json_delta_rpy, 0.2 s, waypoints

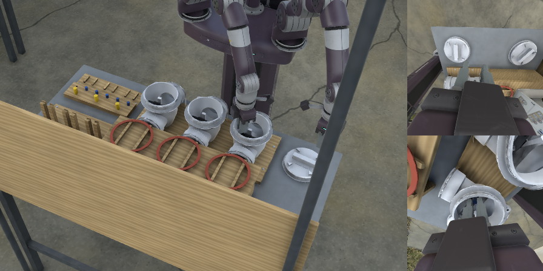R 362 141 163, -1 -1 -100, -70 -71 1, 11. L 407 433 282, 0 0 -100, 99 -17 0, 30. Base. Camera 1574 491 1559, -61 -25 -76, -41 91 3

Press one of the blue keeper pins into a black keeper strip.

{"right": {"position": {"x": -0.3, "y": -0.1, "z": -11.8}, "rotation": {"roll": 0.1, "pitch": 0.0, "yaw": 0.0}, "grip": 0.00}, "left": {"position": {"x": 0.6, "y": 0.4, "z": -0.5}}, "base": {"forward": 0.0, "left": 0.2, "turn_left": 0.0}}
